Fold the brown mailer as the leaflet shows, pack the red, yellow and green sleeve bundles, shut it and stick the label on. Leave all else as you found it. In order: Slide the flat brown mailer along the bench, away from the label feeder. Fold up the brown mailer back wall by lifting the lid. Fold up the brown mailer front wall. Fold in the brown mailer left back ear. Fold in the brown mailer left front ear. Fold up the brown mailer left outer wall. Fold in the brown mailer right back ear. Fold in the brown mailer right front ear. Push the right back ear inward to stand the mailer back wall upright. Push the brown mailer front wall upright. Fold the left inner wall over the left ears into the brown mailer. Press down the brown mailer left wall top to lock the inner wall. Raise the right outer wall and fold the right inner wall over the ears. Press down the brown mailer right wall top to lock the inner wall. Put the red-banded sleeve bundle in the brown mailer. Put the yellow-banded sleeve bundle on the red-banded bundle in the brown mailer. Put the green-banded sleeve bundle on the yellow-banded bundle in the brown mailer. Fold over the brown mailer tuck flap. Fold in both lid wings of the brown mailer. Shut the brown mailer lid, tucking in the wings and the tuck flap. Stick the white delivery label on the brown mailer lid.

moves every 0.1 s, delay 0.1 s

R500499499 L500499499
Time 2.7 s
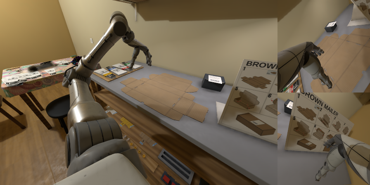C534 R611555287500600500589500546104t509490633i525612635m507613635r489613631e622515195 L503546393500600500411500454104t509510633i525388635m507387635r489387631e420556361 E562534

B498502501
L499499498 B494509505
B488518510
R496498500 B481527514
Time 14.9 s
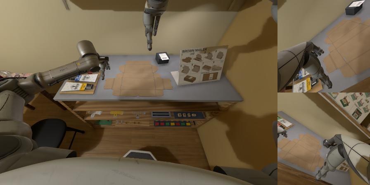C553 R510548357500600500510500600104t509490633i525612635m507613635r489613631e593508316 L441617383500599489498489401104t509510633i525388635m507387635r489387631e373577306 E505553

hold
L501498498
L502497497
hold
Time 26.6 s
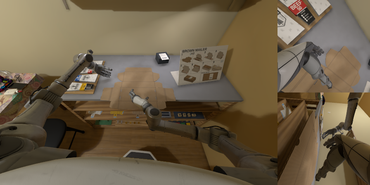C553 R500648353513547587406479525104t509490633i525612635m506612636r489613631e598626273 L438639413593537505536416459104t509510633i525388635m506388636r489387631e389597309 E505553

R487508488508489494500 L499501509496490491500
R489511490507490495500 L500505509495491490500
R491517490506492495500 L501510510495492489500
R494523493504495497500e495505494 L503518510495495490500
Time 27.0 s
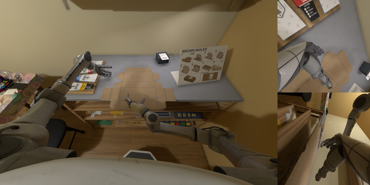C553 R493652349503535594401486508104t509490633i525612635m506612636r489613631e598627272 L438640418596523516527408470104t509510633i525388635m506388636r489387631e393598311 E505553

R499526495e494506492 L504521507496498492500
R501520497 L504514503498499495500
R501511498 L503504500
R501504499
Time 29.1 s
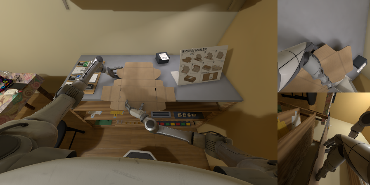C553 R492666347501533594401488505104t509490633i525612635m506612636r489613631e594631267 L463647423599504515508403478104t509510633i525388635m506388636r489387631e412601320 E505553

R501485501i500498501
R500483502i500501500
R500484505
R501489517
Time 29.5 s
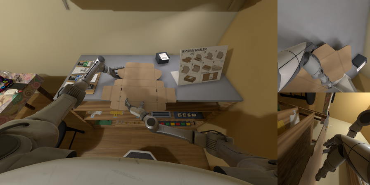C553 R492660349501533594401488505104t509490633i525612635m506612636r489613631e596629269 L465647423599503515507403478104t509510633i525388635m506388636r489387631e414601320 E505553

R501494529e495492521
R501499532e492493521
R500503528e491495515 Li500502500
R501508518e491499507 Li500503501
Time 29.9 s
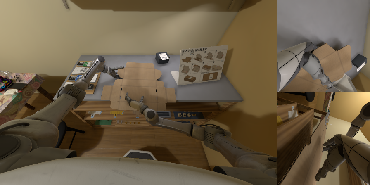C553 R493659360501533594401488505104t509490633i525612635m506612636r489613631e594627275 L465647423599503515507403479104t509510633i525388635m506388636r489387631e414601320 E505553

R501511508e492502502 L501497497501500500500i500505502
R501512501 L500492495505503499500i499506502
R501509499i500501500 L499487492509506498500i499504501
R501507499 L499484489512509497500
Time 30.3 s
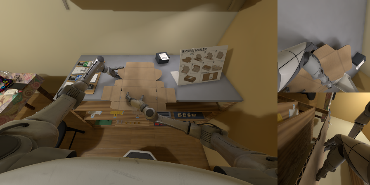C553 R492663364501532595401488505104t509490633i524612635m506612636r489613631e591628276 L464645422599502512505404474103t509510633i524394637m506388636r489387631e413602320 E505553

L499483487514510496500
L498485486515510496500
L499489484515509497500i500502500
Ri503501500 L499492482515509497500
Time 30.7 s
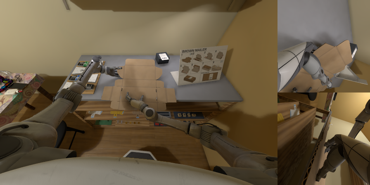C553 R493664364501532595401490504104t509489633i522612635m506612636r489613631e591628277 L464639416600495498495411454104t509510633i524392636m506388636r489387631e409604316 E505553

Ri504501500 L499493480515510497500i500504501
Ri505501500 L499494479515509497500
Ri505501500 L500495479516508498500i500507502e491509487
Rt500502501i506501500 L501498478517508499500i499510503e491510486
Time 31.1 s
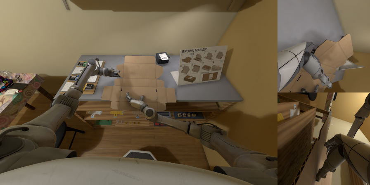C553 R492663364501532595401490504104t509489633i522612635m506612636r489613631e591628277 L463636407598493484484424436104t509510633i525390635m506388636r489387631e406609311 E505553

R501506499 L501499477518507500500
Ri507501500 L501501476518506501500
L502502476518506502500i499507501
Ri507501500 L502504476518505503500i499504501
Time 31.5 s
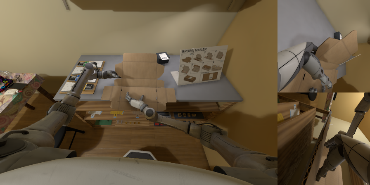C553 R492664364501532595401489504104t509490633i523612635m506612636r489613631e591628277 L462637398596500473478444420103t509510633i525395637m506388636r489387631e401614303 E505553

Ri507501500 L502505476518505503500i499502500
L502507476518505503500i499498499
L502509477518505502500i499497499
L501510478518505502500i500494498
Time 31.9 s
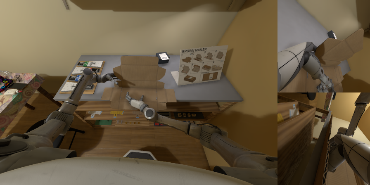C553 R493664364501532595401488505104t509490633i525612635m506612636r489613631e591628276 L462640388594513469474467409102t509510633i524397637m506388636r489387631e399620293 E505553

L500510479517505502500i500493498
L501510479516505502500i500494498
L502508480515505503500i500494498
L502505480513508504500
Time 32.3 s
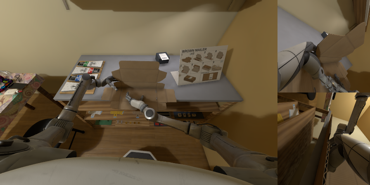C553 R493664364501532595401488505104t509490633i526612635m506612636r489613631e590628276 L462644379591524467469490406104t509510633i525390636m506388636r489387631e399625286 E505553

L502503481510511504500i499496499
Ri504501500 L499502485506514503500i500498499
L495502490503517503500m500502500
L493502493501519503500i501500500
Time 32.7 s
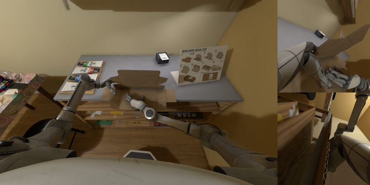C553 R493664364500533595401488505104t509490633i526613635m506612636r489613631e590628276 L461646373583534457453501411104t509510633i524386634m506384635r489384631e398625285 E505553

L492503495500520503500i501501501m500504501r500503501
L492505494499520503500m500505501r500504501
Ri503500500 L492505494498518503500r500506502
L494504495499515503500m500505500
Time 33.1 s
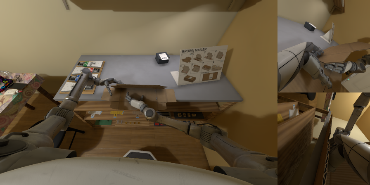C553 R492664364500533595401488505104t509490633i526613635m506612636r489613631e590628276 L457648369567537435430500428104t509510633i525388635m506386635r489383630e399617298 E505553

L495503496499511503500r500508502
Rt500502500
Lr499510502
Lm500502501r498510503
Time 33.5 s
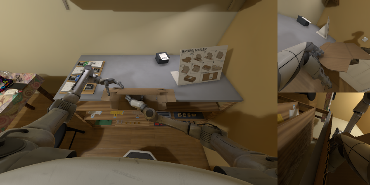C553 R492664364500533595401488505104t509490633i526614634m506612636r489613631e590628276 L454649368557538427422498437104t509510633i525389635m507388635r490383630e402612306 E505553

Ri503499501 Lr498511503
Rt500502501 Lr498511503
Rt500503501i502498501 Lr498512503
L500501498499501501500m499501500r498512503
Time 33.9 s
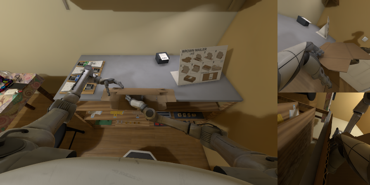C553 R492664364500533595401488504104t509490633i525613635m506612636r489613631e590628276 L454649369557538427422498437104t509510633i525389635m507388636r490384630e402612306 E505553

Rt501504500 Lr498513503
Ri502498501 Lm499500500
Ri502497501 Lr498514503
L501500498499499501500
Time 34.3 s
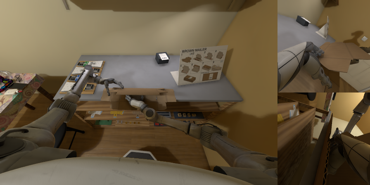C553 R492664364500533595401488504104t509491633i525614634m506612636r489613631e590628276 L454649369557538427422498438104t509510633i525389635m506389636r489384630e402612306 E505553

L503499498499495500500m500499500r498514503
Ri502497501 L506498498499490500500r498514503
L508496498499486499500
L511494499499483497500
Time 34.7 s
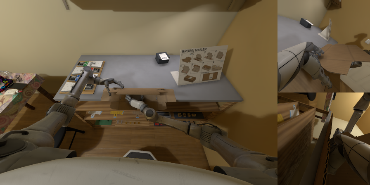C553 R492664364501533595401488505104t509492633i525613635m506612636r489613631e590628276 L456648369564538433428499431104t509510633i525389635m506388636r488391632e401615302 E505553

Ri503497501 L512495500499481497500r499506501
L512496501499480497500r500501501
L510496504499480497500r500499500
L509497507498482497500r500497500
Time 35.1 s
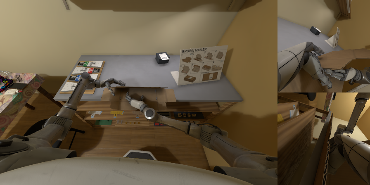C553 R493664364500533595401488505104t509492633i525612635m506612636r489613631e591628277 L461646370581535453449501414104t509510633i525389635m506388636r487395633e398623288 E505553

L508497513494483496500r500497499
L504498519490485495500r500496499
L497501523488487495500r501496499
R501500499t501508503i501497501m500499500r500498500 L489504525488488496500r501496499
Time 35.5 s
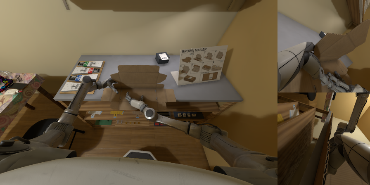C553 R492664364500533595401488505104t509492633i525612635m506612636r489613631e590628277 L464645378591526469469493405104t509510633i525389635m506388636r488390632e399627282 E505553

R503490498499501500500t501509502i500495501m500495500r500495500 L477504522490489497500
R504479498497501500500t501508501i500492500m500492500r500492500 L467504516493490497500
R503478499493500500500i500492499m500490500r500490500 L457502508495491498500
R503485501489500500500m500495500r500495500 L452499501496492498500
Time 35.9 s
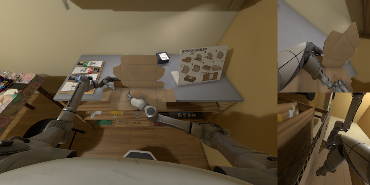C553 R494659364501536593401488506088t510501635i525604637m506606636r489607631e593626277 L453647386596518480483481403104t509510633i525389635m506388636r489387631e399626284 E505553

R503491504485500500500t500502500i500500499m500495500r500495500 L456499491497493498500
R502495507483500500500i500498500m500496500r500497500 L467499479498494498500
R503496507481500499500t500513501i499492501m500496500r500497500 L481499463499496497500e483506459
R503495507481500499500t500499500i500498500m500499500 L492499449499497497500e485509447
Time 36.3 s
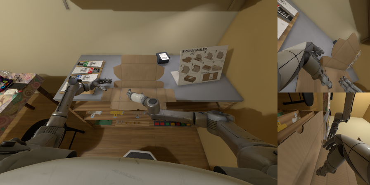C553 R494657366501556583401490508081t511502634i525600635m506599636r489600631e598616289 L436647381598514489492477403104t509510633i525389635m506388636r489387631e391625276 E505553

R504495507481500500500t499500500i500499500m500499500 L497500443499497497500
R503496507480500500500t499495499i500503500m500500499e500454536 L499499442499497497500
R503497508480499500500t500499499i500501500m500500499e496450536 L499499442499498496500
R503497510480499500500m500501500e493450533 L498501443499498496500
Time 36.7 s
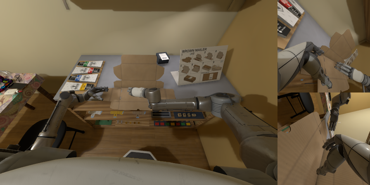C553 R496656369501579561401493510079t511503634i525598636m506598635r489599631e599593308 L433647355599510494496476403104t509510633i525389635m506388636r489387631e385629245 E505553

R503497509480500500500 L499502444499498496500
R503496508480500499500 L500505446499498496500
R503496508481500499500 L502516452499499496500
R502497508481500499500 L504528460500500496500
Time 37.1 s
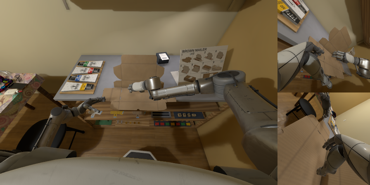C553 R496656372501592539401496510079t511504634i525598636m506599635r489599631e595577318 L432649335600506497499474403104t509510633i525389635m506388636r489387631e386628226 E505553

R502500507482500500500 L507538467500500496500
R503502507484500500500 L510542474500500497500
R503506505489500499500 L521532488500501498500
R503507505494501499500 L532518501499501499500
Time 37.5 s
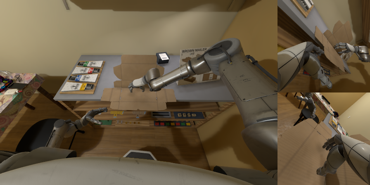C553 R497657374500599516401499510079t511503634i525598636m506599635r489599631e579551328 L436665322600501498498474403104t509510633i525389635m506388636r489387631e395631216 E505553

R502511501 L543506505498501500500
R502513499 L551499502497500501500
R501512497 L553495500497500501500
R501509497500500500500 L548492499495500501500
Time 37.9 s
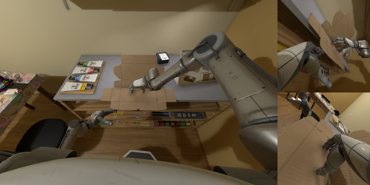C553 R497662375500599512401499511079t511503634i525598635m506599635r489599631e567547330 L457667324600500497497470405104t509510633i525389635m506388636r489387631e404636216 E505553

L529485500490500501500
R500507498i501500500 L511477501485500500500i500498499
L503473504483500500500
L502472506483500500500i501498499
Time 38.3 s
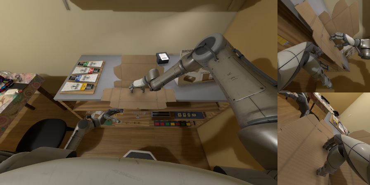C553 R497662376499599512401498511080t511502634i524598635m506599635r489599631e567548331 L465661324600500497497454411104t509510633i523389635m506388636r489387631e402635216 E505553

L501472509482500501500i502497499
Ri502502501 L502474512482500501500i503496499
Rt500502501 L502476515483500501500i504496499
Ri502502501 L502477516483501502500i504496499e492502531
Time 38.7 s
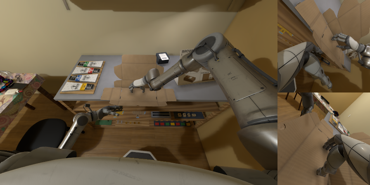C553 R497662376499599512401498511080t511502634i524598635m506599635r489599631e567548331 L465650328600500498499431427104t509510633i522388635m506388636r489387631e396633222 E505553

Ri503502500 L503479517483501503500i505498500e492501536
Rt500502500i503503500 L503481519483500503500
L503483520483500503500i504501501
L503484521483501503500
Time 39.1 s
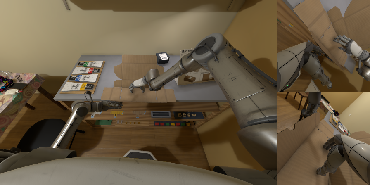C553 R497662376500599512401498511079t511504634i524599636m506599635r489599631e567548331 L466643335600504499503414449104t509510633i524385634m506388636r489387631e392633235 E505553

L503487523483501503500i504503501
Ri503501500 L503489525483500503500
Ri504501500 L503491527483499504500i504502501
L503494529483499504500i503500500
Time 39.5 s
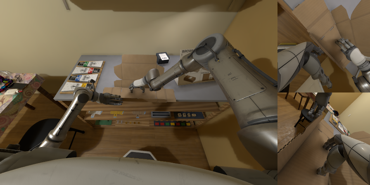C553 R497662376499599512401498511079t511504634i524599636m506599635r489599631e567548331 L467638345600508498507404474104t509510633i525389635m506388636r489387631e389630254 E505553

L504498531484499505500
Rt500500499i504501500 L505502531485499507500i503497499
Rt500500499 L505506529488499507500
Rt500501500 L505509525491499507500i504494498
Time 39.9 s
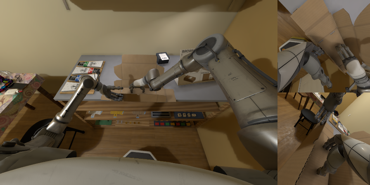C553 R497662376499599512401498512080t511504633i525599635m506599635r489599631e568548331 L469639358599517498517401500104t509510633i525392636m506388636r489387631e391624278 E505553

Rt500500501i503500500 L503506515i504493498
L501502506499500502500i504492498
Li504492498
L500500501501500500500i504491497
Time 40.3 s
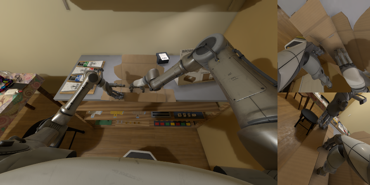C553 R497662376500599512401498511080t511504634i526600635m506599635r489599631e567548331 L469641362598521497521402506104t509510633i524392636m506388636r489387631e393623283 E505553

L499500499502500499500i504490497
Ri502499500 L497496489506502498500i505489496
L493493478511503498500
Rt500499500 L489495469514504498500i503491497
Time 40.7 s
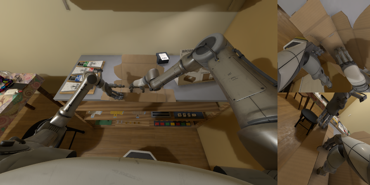C553 R497662376500599512401499511080t511504634i526600635m506599635r489599631e567548330 L468639357598519497519402498104t509510633i527388635m506388636r489387631e390624277 E505553

Ri502498501 L486500466515504499500
L485506467514504500500e489507455
L482510470513504501500i500497499
L471509477511503502500i499500500
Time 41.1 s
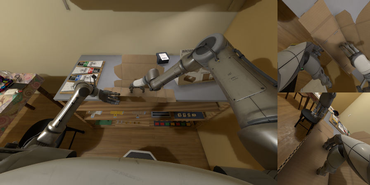C553 R497662376500599512401498511080t511503634i525599635m506599635r489599631e567548330 L463640345598520496519404479104t509510633i528381632m506388636r489387631e385626263 E505553

Rt500500499i501498500 L459506486509502502500i497505502
L452504491508502502500i497506503
L453503496508502501500i498505502
Ri502498501 L467502512507502501500i499503501
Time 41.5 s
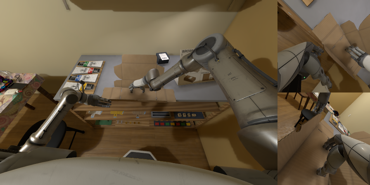C553 R497662376499599512401498511081t511503633i525599635m506599635r489599631e567548330 L444643340597523496521409465104t509510633i525385634m506388636r489387631e377622248 E505553

L485501530506502501500
Ri502498501 L497501544506501501500
Rt500500501 L503501549505501500500
L505500550505501500500
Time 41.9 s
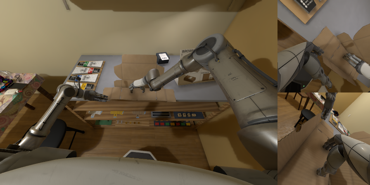C553 R497662376499599512401498511080t511503633i525599635m506599635r489599631e568548330 L438644354597524496520412456104t509510633i525387635m506388636r489387631e376620254 E505553

Rt500500501i502497501 L505500551506501500500e518502545
L506501550506501501500
L506500550506500501500
L505500551506500500500
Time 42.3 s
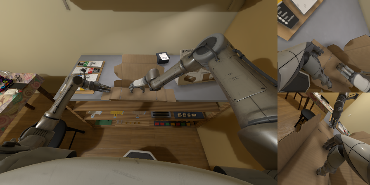C553 R497662376499599512401498511080t511503634i525598636m506599635r489599631e568548330 L440645376597524495518416448104t509510633i525387635m506388636r489387631e383620273 E505553

Ri502498500 L507501549505500500500
L513502539504500501500
L521503526503500501500
Rt500501500 L527504511
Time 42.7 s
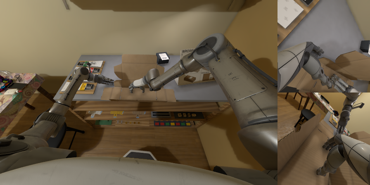C553 R497662376499599512401498511080t511503634i525598635m506599635r489599631e568548330 L444646394597524495517420443104t509510633i525387635m506388636r489387631e391617290 E505553

L529505499
L518501485
Rt500501499 L506496474
L504491471498499500500
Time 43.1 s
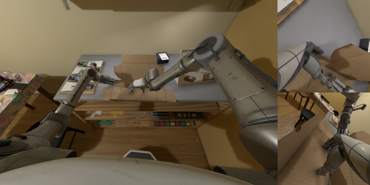C553 R497662376499599512401498511080t511503634i525599635m506599635r489599631e567548330 L452647392597524496517420442104t509510633i525387635m506388636r489387631e395620291 E505553

L509488475495499500500
L511490483491498500500
L510493490488497500500
L509495493486497500500
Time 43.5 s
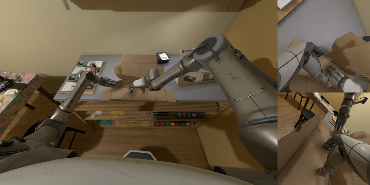C553 R497662376499599512401498511079t511504633i525599635m506599635r489599631e568548330 L455643383597525497520416450104t509510633i525387635m506387635r489386631e392622284 E505553

Rt500500501 L510496494485497500500
L515495494488498500500m500501500
L520496494491499500500
Ri501498500 L527498496
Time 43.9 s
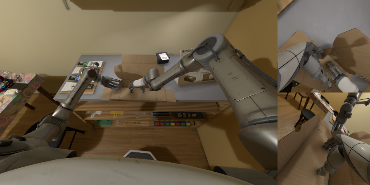C553 R497662376499599512401498511079t511504634i525599635m506599635r489599631e568548330 L460641380597524496522408468104t509510633i525387635m506386635r489387631e393620287 E505553

L531501501
L528504508500500500500
Ri501498501 L522507512i500502501
Rt500499500 L512505509i501502501
